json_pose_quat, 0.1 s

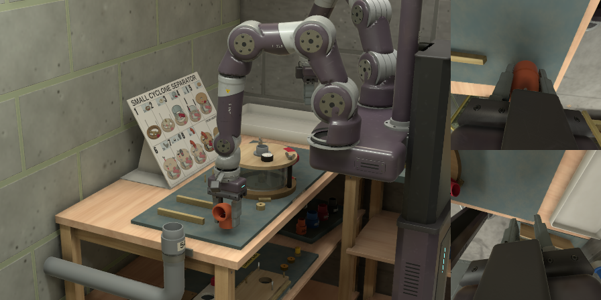R 363 -407 216, 0 -1 -100, 48 -88 1, 30. L 330 245 47, 0 0 -100, -100 4 0, 44. Base. Camera -494 1801 876, 44 -83 -34, -88 -47 0
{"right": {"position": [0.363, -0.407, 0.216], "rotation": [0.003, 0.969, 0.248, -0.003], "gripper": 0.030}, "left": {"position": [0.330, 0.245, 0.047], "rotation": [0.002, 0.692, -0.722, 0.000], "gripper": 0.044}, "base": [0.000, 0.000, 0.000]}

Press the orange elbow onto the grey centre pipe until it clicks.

{"right": {"position": [0.362, -0.408, 0.217], "rotation": [0.004, 0.969, 0.248, -0.002]}, "left": {"position": [0.334, 0.222, 0.083], "rotation": [0.001, 0.692, -0.722, 0.000], "gripper": 0.034}}
